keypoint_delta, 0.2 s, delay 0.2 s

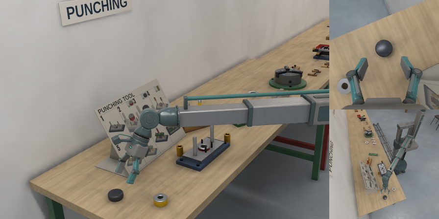R -187 750 1186, -44 85 -29, -54 0 84, 77. Base. Camera 1686, -2 39 92, 100 6 0

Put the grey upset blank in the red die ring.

R477522482493497499497496501
